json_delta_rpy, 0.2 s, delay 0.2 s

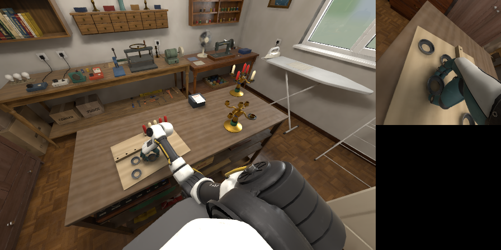R 490 -114 22, 0 0 -100, 34 94 0, 45, tips 15 17 124, 24 76 125, 6 77 125, -10 40 61, -21 40 55. Base. Head -37 46. Camera 56 -52 696, 55 -42 -72, -61 -79 0

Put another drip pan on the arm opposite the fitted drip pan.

{"arm": {"position": {"x": -0.1, "y": -1.3, "z": 6.7}, "rotation": {"roll": 0.0, "pitch": 0.0, "yaw": -0.3}, "grip": 0.33, "thumb": {"thumb_x": -1.0, "thumb_y": -11.0, "thumb_z": 3.0}, "index": {"index_x": 0.4, "index_y": 5.9, "index_z": 1.6}, "middle": {"middle_x": 0.1, "middle_y": 5.1, "middle_z": 1.8}, "ring": {"ring_x": 0.0, "ring_y": 0.4, "ring_z": -1.3}, "little": {"little_x": -0.4, "little_y": 1.0, "little_z": -1.4}}}
